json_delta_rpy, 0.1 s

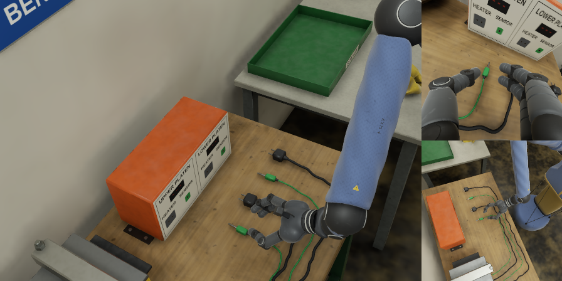R 825 -100 95, 81 -13 -57, 5 -96 28, 38, tips 0 -35 177, 15 25 178, -15 25 178. Base. Camera 553 582 1200, 34 -60 -72, -91 -41 -9

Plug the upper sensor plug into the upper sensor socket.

{"arm": {"position": {"x": 0.4, "y": 0.7, "z": -6.4}, "grip": 0.16, "thumb": {"thumb_x": 0.0, "thumb_y": -1.2, "thumb_z": -2.0}, "index": {"index_x": 0.0, "index_y": -7.0, "index_z": -2.0}, "middle": {"middle_x": 0.0, "middle_y": -7.0, "middle_z": -2.0}}}
